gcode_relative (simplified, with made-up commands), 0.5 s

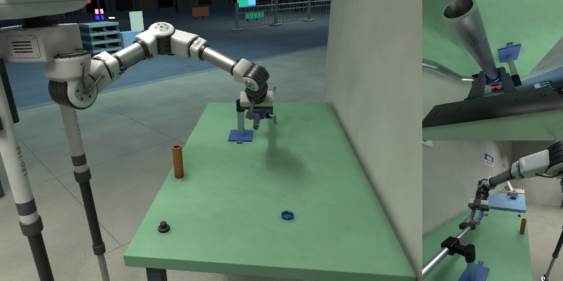R 759 317 155, 0 64 -76, -100 0 0, 32. Base. Camera 794 -946 578, -15 91 -38, 99 15 -4

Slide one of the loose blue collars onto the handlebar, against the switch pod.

G91 G1 X0.0 Y0.3 Z-0.1 A-0.2 B0.0 C-0.1 S44.9
